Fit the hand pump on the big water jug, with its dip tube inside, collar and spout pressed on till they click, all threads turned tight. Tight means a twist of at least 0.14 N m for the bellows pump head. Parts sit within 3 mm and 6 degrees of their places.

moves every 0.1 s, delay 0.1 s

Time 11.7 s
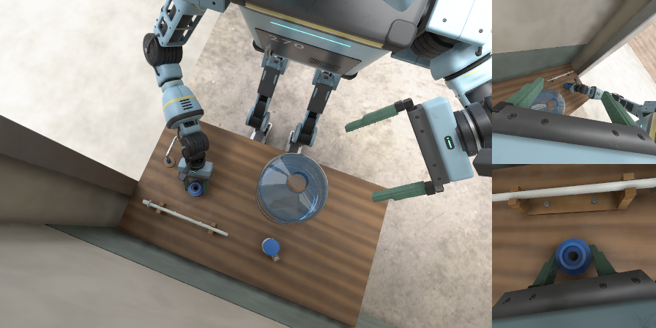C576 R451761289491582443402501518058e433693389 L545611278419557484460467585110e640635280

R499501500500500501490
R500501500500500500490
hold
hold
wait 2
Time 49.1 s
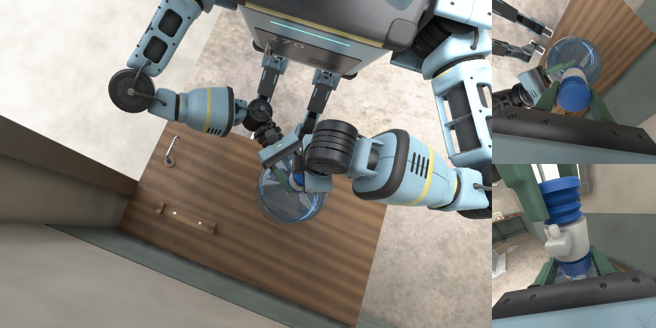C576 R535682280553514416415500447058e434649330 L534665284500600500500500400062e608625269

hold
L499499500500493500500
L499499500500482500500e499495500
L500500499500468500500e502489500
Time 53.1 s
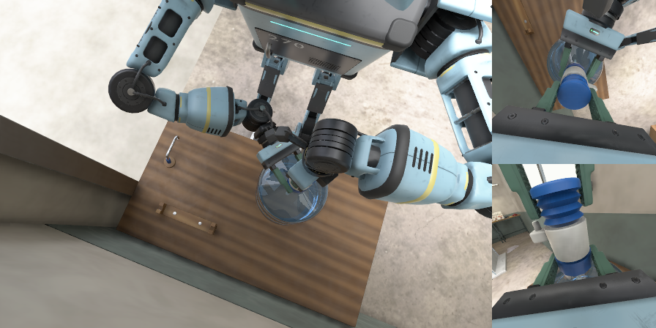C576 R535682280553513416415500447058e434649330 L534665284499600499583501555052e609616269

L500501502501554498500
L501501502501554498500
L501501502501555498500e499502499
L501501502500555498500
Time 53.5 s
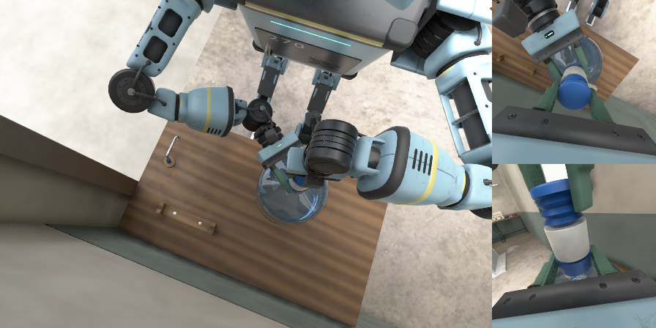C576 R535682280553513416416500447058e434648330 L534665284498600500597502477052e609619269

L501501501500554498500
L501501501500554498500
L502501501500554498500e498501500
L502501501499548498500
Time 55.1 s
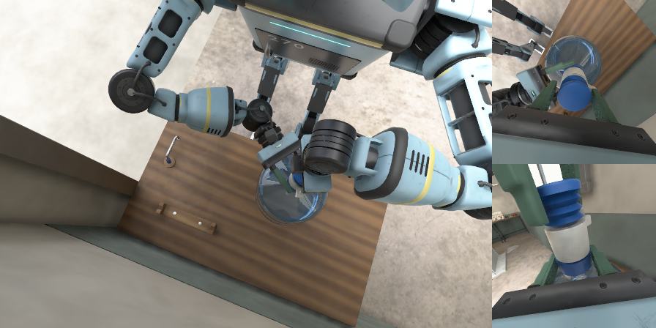C576 R535682280553514416416500447058e433649330 L534665284500600500505500400063e608621269

L500500500500461500500e501495500
L500500500500451500500
L500500500500447501500
L500500500500447501500
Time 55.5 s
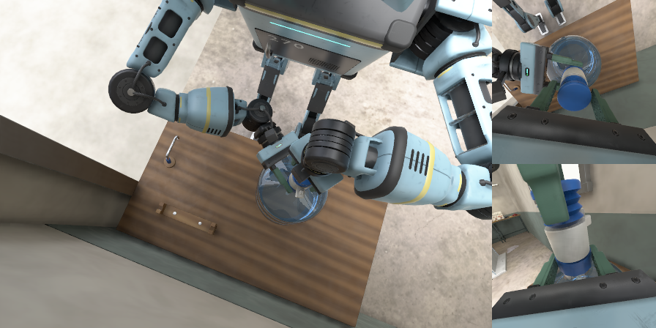C576 R535682280553514416416500447058e433649330 L534665284500600500562500422063e608620269

L500500499500446501500
L500500499500446501500e501494501
L500500500500446501500
L500500500499446500500
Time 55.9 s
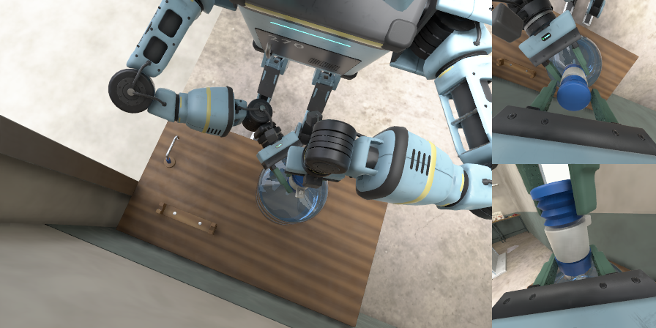C576 R535682280553514416416500446058e433649330 L534665284500600500600500492063e608619269

L500501500500446500500
L500500499500446501500e500494501
L501500499499446501500
L501500500499446501500
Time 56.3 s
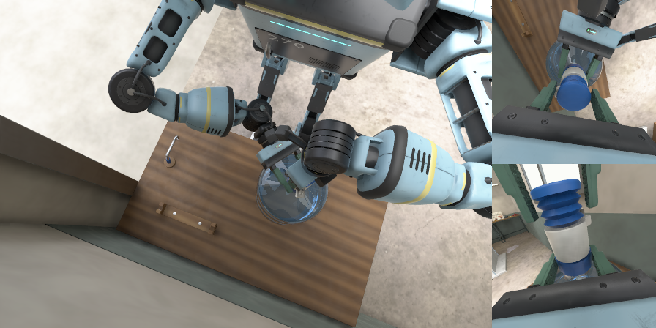C576 R535682280553514416416500446058e434649330 L534665284500600500573500568063e608617269

L500500500500446501500
L500500500500446501500e500493501
L500500500500446501500
L500500500500448501500
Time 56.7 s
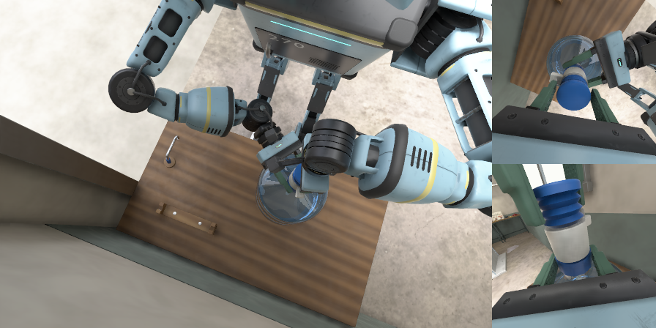C576 R535682280553514416416500446058e434648330 L534665284500600500500500600063e609615269

L500500500500457500500
L500500499500468500500
L500500499500482500500
L500500500
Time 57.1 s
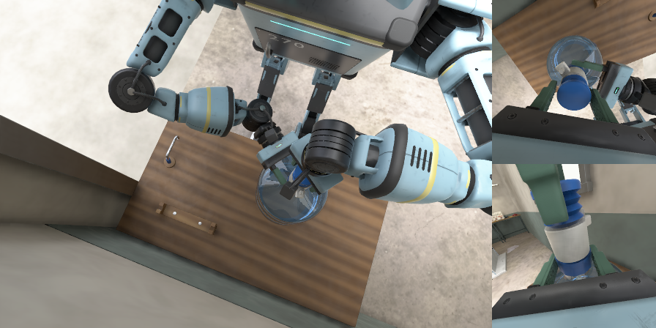C576 R535682280553514416416500446058e434648330 L534665284500600500445500583063e609614270

hold
L500500500500501500486
hold
hold
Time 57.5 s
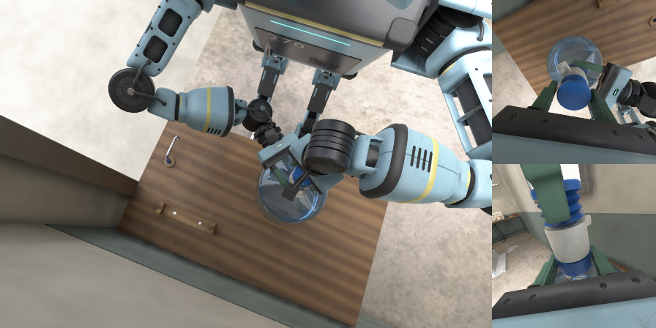C576 R535682280553514416416500446058e434648330 L534665284500600500443500582054e609614270

hold
L500500500500502500500
L500500500500512500496
L500500500500524500500
L500501500500537500500e500500500
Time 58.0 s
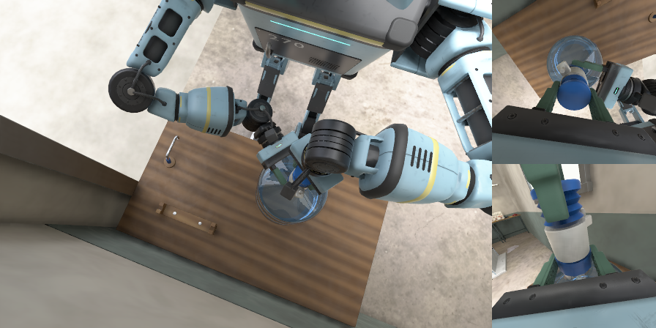C576 R535682280553514416416500446058e434648330 L534665284500600500450500586052e609614269

L500501500500546499500
L500501500500549499500
L500501500500550499500
L500501500500550499500
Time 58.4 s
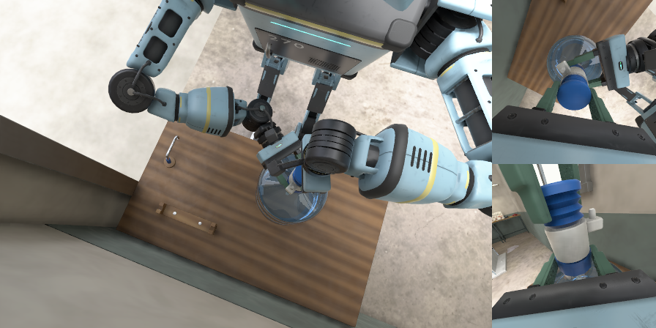C576 R535682280553513416416500446058e433649330 L534665284500600500512500599052e609615269

L500501501501550499500
L500501501501550499500e499501500
L500501501501550499500
L500501501501550499500
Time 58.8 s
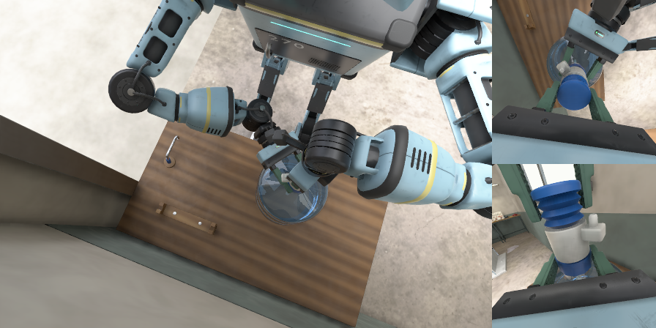C576 R535682280553513416416500446058e433649330 L534666284499600499577501564052e609617269

L500501501501550498500
L501501501501550498500
L501501501501550498500e497501500
L501501501500550498500
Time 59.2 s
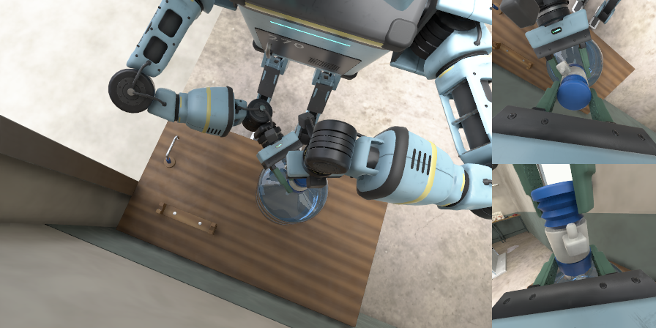C576 R535682280553513416416500446058e434649330 L534666284499600500600501493052e609619269

L501501501500549498500
L501501501500545498500
L501501501500541498500
L501501501499535498500
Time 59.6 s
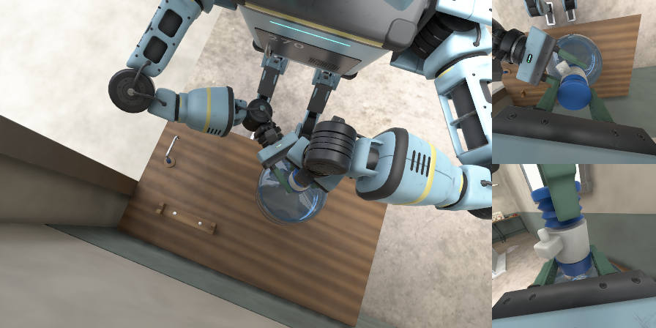C576 R535682280553513416416500446058e434649330 L534666284499600501575501434052e609620269

L501501501499529499500
L501501500500527499500e500498500
L501501500500527499505
L500501500500525500500
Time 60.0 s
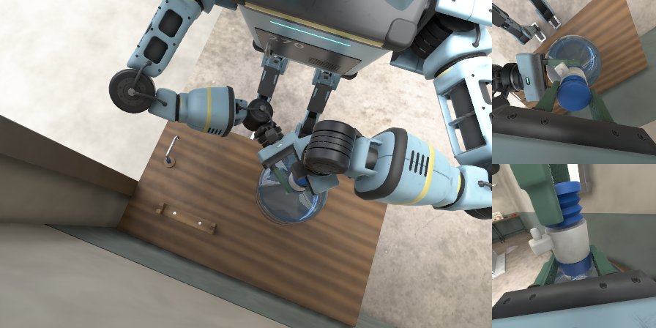C576 R535682280552514416415500447058e434649330 L534666284500600500530500405054e608621269

L500501500500521500500
L500501500500513500500
hold
L499501500500503500500
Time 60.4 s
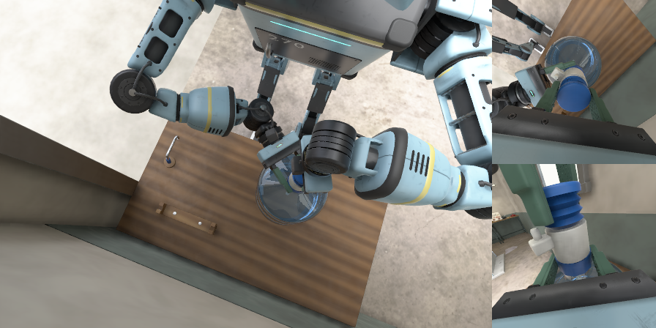C576 R535682280552513415415500448058e434649330 L534666284500600500503500400053e608621269

hold
hold
hold
R501502500500498500526 L499501501500502500513
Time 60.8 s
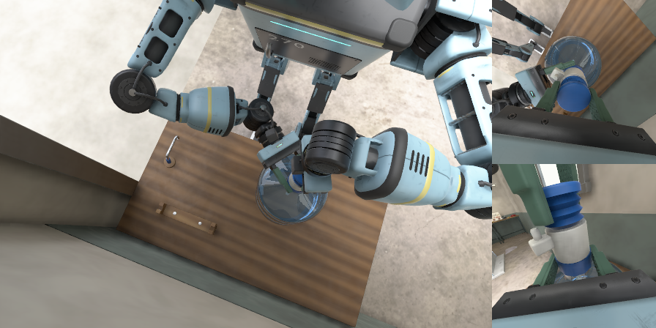C576 R535682280552513415415500448058e434649330 L534666284500600500502500400052e608621269

hold
R500500500
hold
hold
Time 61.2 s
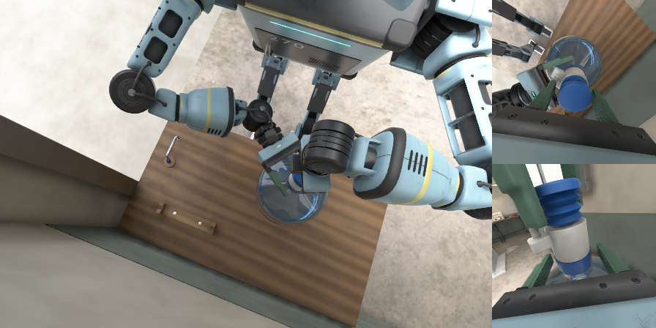C576 R535683280553513416415500447084e434649330 L534666284500600500501500400065e608621269

hold
L500500499
hold
R498500503 L500497500
R494499509 L500491500
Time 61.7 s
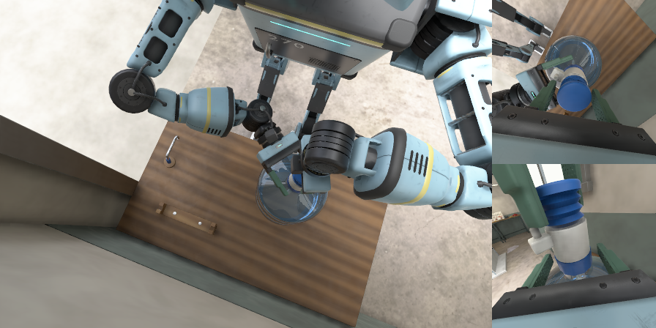C576 R535683280553513416416500446084e434649330 L534666284500600500500500400065e608621269

R488498518501501500500 L500484500
R481498527501502500500e482498514 L500477501
R474503528503504501474e479499518 L500477501
R468510522506507501500e479502520 L500482501
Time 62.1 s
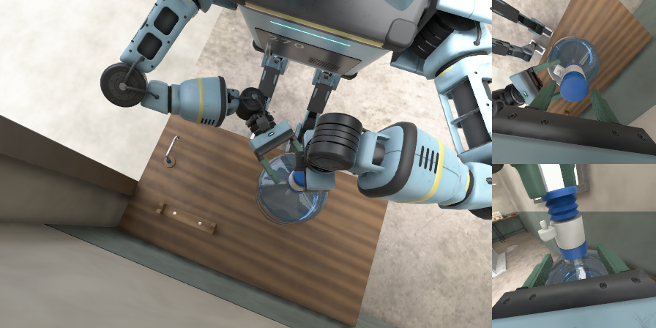C576 R528682290551515415414501448084e428649334 L534658284500600500500500400065e608618269

R464518515508510501500e482505521 L500489500
R462523509509513501500e484505521
R460527508511514502500e486504521 L500499500500493500500
R458529508512514502500e485502521 L500500500500481500500
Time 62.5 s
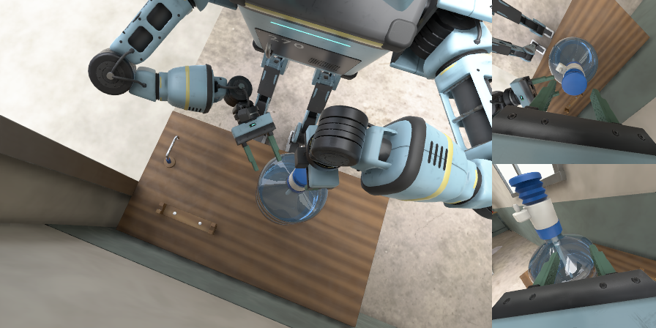C576 R512691296536527411407504463058e420650344 L534654284500600500502500400065e607615269

R456529509512514501500e484501522 L500500500500468500500
R455528510511514501500e484499523 L500500500500457500500
R455528511512513501500e485498526 L500500500500451501500
R454528511512513501500e484502534 L500500500500448501500
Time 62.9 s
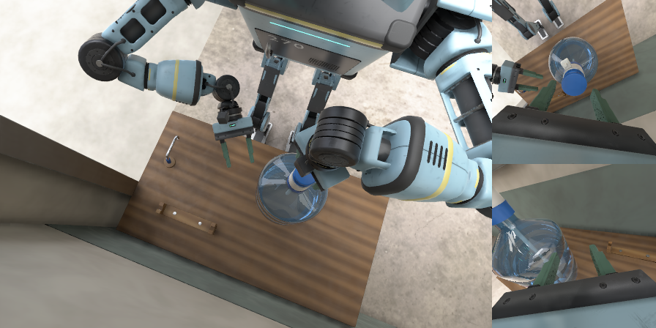C576 R492703300517544412401507485058e413651354 L534654284500600500553500415065e607614269

R454529513512513501500 L501501500500447501500
R453529514512512501500 L500500500500448501500e501491502
R453528513511511501500 L500499500500448500500
R454527514511510501500 L500500500500448500500
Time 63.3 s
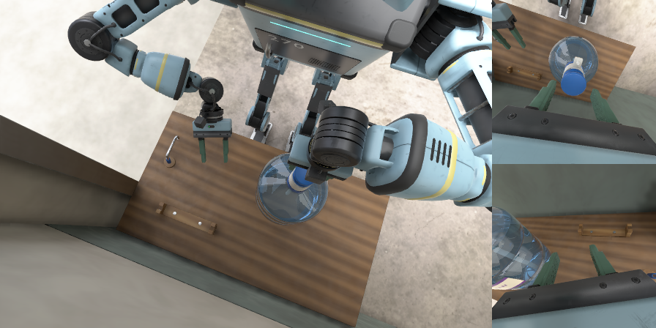C576 R474714305502558418400507502058e406650367 L534654284500600500595500469065e608610270

R454527515511510500500e491495529 L500500500499448501500e501492502
R454527514511510500500e493496528 L500500500499448501500
R454527515511509500500e494493523 L500500500500453501500
R455526515510508500500e495491518 L500500499500462501500
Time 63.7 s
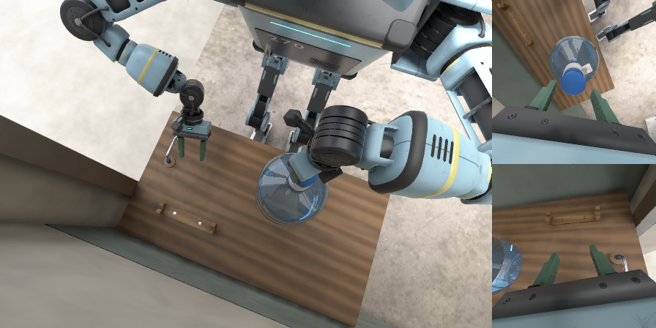C576 R451728312489572431402504520058e402647379 L534654284500600500584500554065e609607271

R456526516510508500500e496492514 L501501499501476501522
R458524515510507500500 L502501498502489503500
R466519512508506499500 L505503496504497506500
R478512508505504499500e499499509 L508505494507499510500
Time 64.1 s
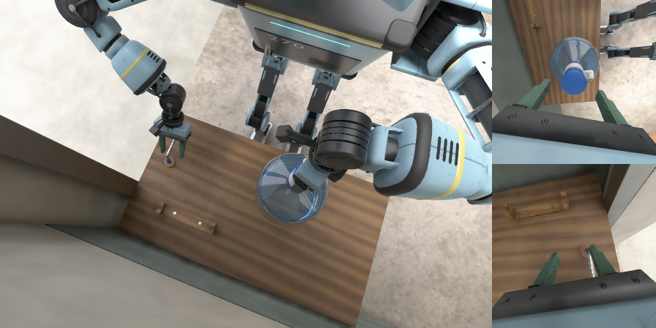C576 R432739318482581444405501532058e400643386 L534655284496600502564501577087e611606271

R488507504503502500500e500503508 L509507494509499513500
R495503502e500502504 L508508493509498515500
L507509494509498515500
L507510494510498515500
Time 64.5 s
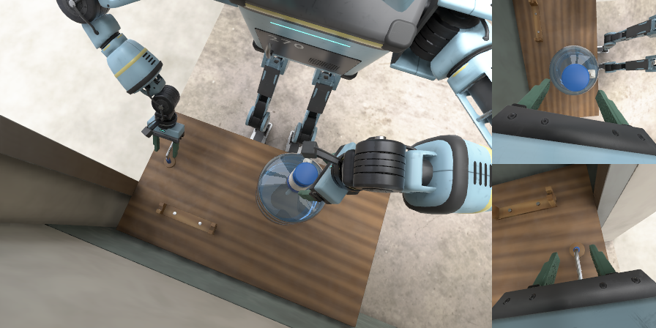C576 R427742320481583448406500534058e400643389 L538658281476596514561504579087e625614273

L506512495511498515500
L505512496510498515500
L504512497510498515500
L503513498510498515500
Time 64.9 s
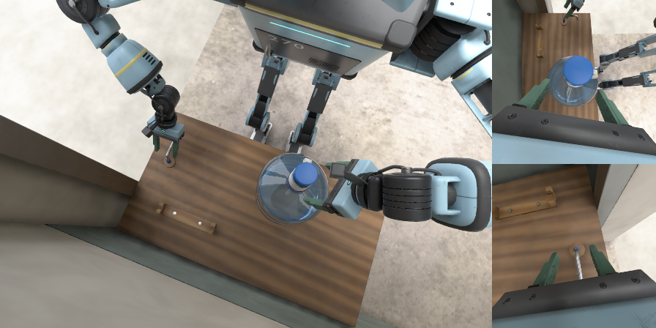C576 R428742320481583448406500534058e400643389 L541662279454585527557505582087e639625278

L503514498510498515500e520517514
L503514498510498515500e518516514
L503514499511498515500e515516513
L502514499511498515500
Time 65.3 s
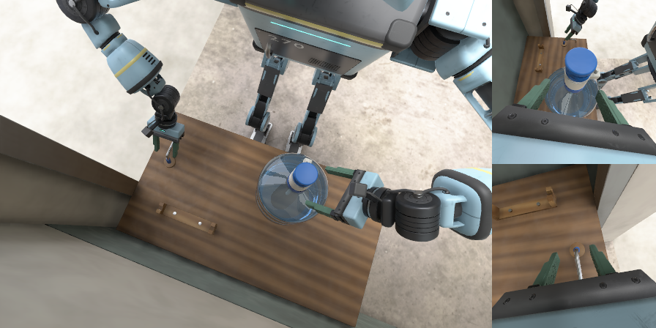C576 R428742320481583448406500534058e400643389 L542668278436567536553505584087e648633284

L502514500510498515500
L502515500510498515500
L502514500510498515500
L503514500511498515500
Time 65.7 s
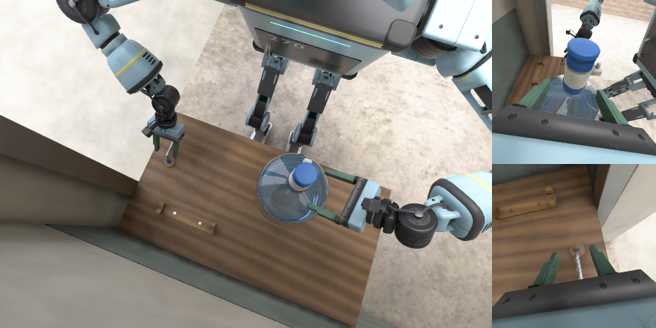C576 R428742320481583448406500534058e400643389 L543675278421545543549504587087e653641290

L503514501510498514500
L503513501509498514500
L503510501508499511500
L502507501506499508500
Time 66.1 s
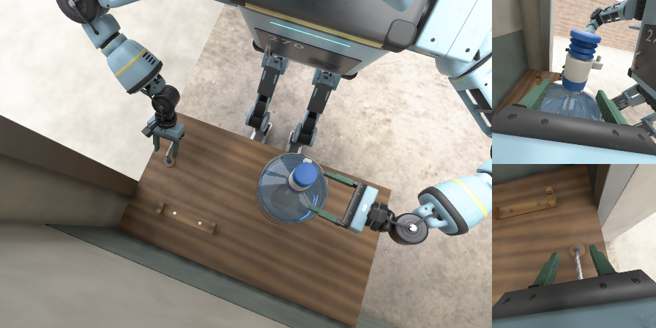C576 R428742320481583448406500534058e400643389 L544680278414523545546501589087e654650294

hold
L500502500501500501500
hold
hold
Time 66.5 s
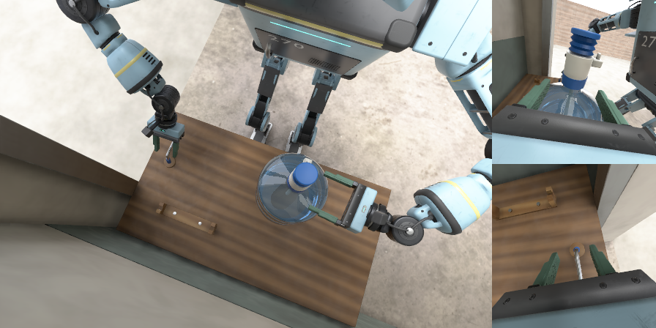C576 R427742320481583448406500534058e400643389 L545682278412514545545500589087e654653296

hold
L500500501
hold
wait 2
R499507498500501500478 L495500502
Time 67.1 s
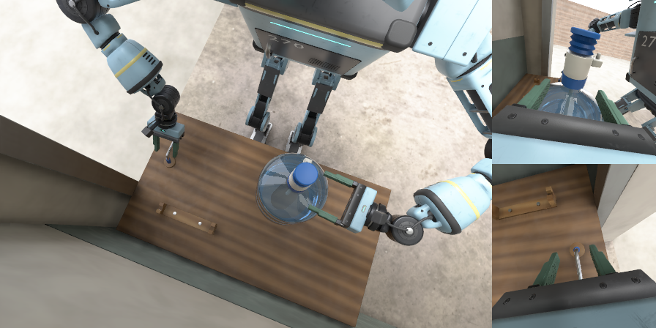C576 R428742320481583448406500534058e400643389 L545682279412514545545500589087e654654296

R498514496500501500468 L489501506500500500484
R498520495500501500500 L482502510
R498523496 L477503512
R499519499 L477503512e488506493
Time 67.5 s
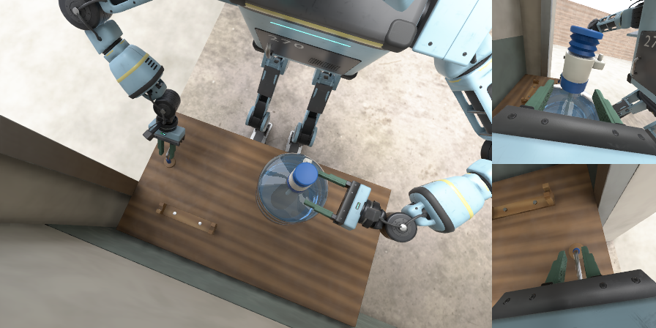C576 R427747318480583448407500536026e401647386 L540682281412514545545500589071e652655295

R500512500501500500500 L480502510e489504493
L486501507
R500502500 L492501505
L497501502
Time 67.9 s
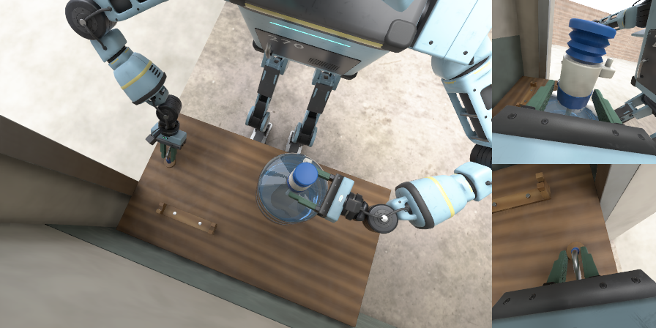C576 R427753318480584449407500536026e402650383 L532683285412514545546500589071e647658292

hold
R500500500500500500474
L500500500
hold
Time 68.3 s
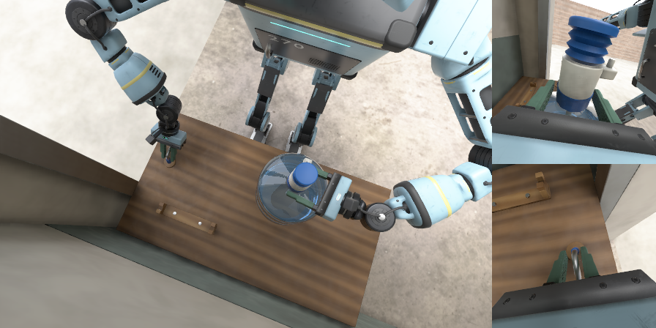C576 R427753318480584449407500536024e402650383 L531684286412514545545500589071e647658292

hold
L500500500500500500460
L500500500500500500460
L500500500500500500460
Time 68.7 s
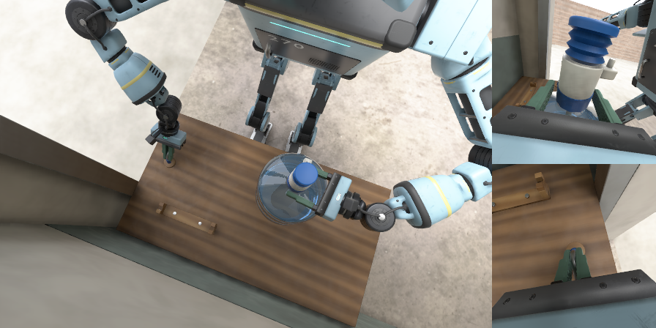C576 R426753318480584449407499536009e402650383 L531684286412514545545500589069e647658292

L500500500500500500460
L500500500500500500490
L500500500500500500490
L500500500500500500490
hold
hold
hold
L500501500
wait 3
R501496500
R502491500
